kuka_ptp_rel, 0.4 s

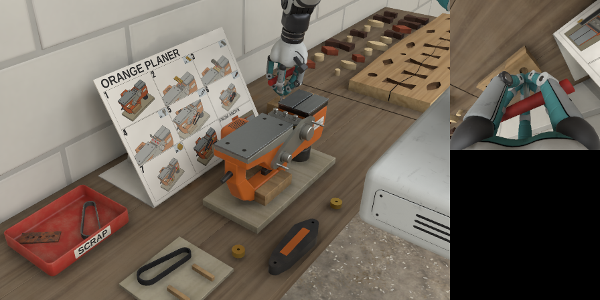R joints 35 71 57 5 47 -36, 659 -397 92, 12 0 -99, 99 -3 12, 4, tips 0 -10 146, 10 -3 147, 6 9 146, -6 8 147, -9 -3 147. Torso joints 811. Base. Camera -1 673 698, 53 -65 -54, -78 -63 0

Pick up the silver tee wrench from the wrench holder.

PTP_REL {A1 0.00, A2 -0.94, A3 0.56, A4 -0.03, A5 0.37, A6 0.05}
GRIP(17.8)
SET_thumb({thumb_x 0.0, thumb_y 1.2, thumb_z -1.3})
SET_index({index_x -2.0, index_y 0.8, index_z -2.7})
SET_middle({middle_x -1.2, middle_y -2.2, middle_z -2.5})
SET_ring({ring_x 1.7, ring_y -1.7, ring_z -2.6})
SET_little({little_x 1.9, little_y 0.5, little_z -1.4})
